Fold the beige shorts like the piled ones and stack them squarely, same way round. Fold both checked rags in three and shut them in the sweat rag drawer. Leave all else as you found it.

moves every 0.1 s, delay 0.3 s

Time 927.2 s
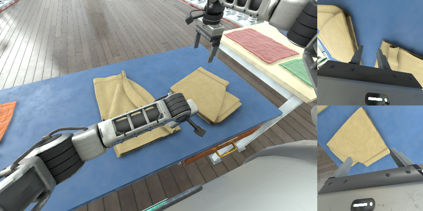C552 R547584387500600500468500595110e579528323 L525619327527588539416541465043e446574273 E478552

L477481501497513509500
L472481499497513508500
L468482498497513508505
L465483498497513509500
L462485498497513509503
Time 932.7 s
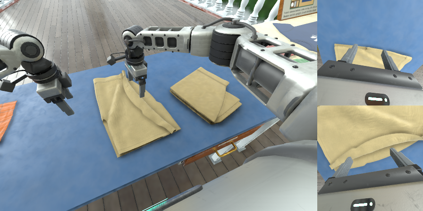C552 R472610359491599494450500586110e541542328 L420596325499600500459500591070e390542260 E478552

R482518494500497502500
R489517496
R495517498500499501500
R498517500
R500517500
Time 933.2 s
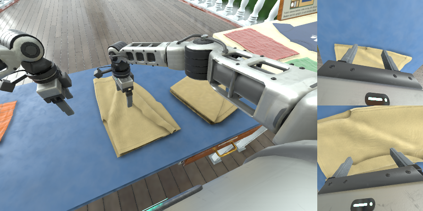C552 R458620354489599493445500584110e526548323 L420596325499600500459500591070e390542260 E478552

R500516500
R500513500
R500509500
R502504501
R504501501
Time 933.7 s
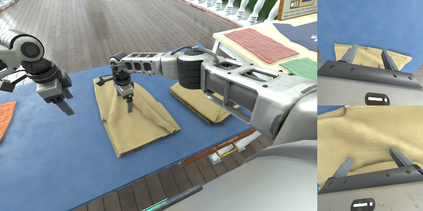C552 R457630353488599492445500583110e521553319 L420596325499600500459500591070e390542260 E478552

R508500502
R511500502
R513500503
R515500504
R517500505
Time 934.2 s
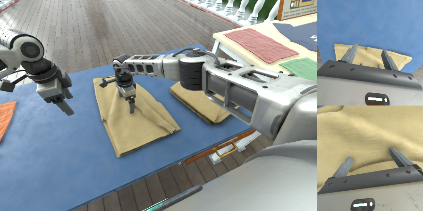C552 R460631354488599493445500584110e523554320 L420596325499600500459500591070e390542260 E478552

R519500505
R519500504
R519500504
R518500504
R517500504
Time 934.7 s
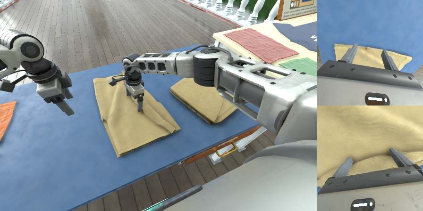C552 R469631356488599493445499584110e532554323 L420596325499600500459500591070e390542259 E478552

R516500504500500499500
R516500504
R517500505501500498500
R518500505
R518500504
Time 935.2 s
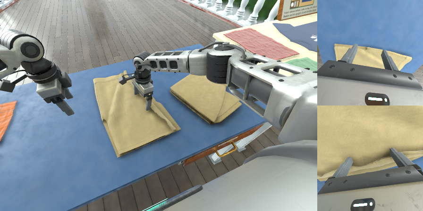C552 R479631359489599493445500584110e541553325 L420596325499600500459500591070e390542259 E478552

R518500505501500499500
R518500505501500498500e511494502
R517500505
R515500504501500499500
R514500503501500499500
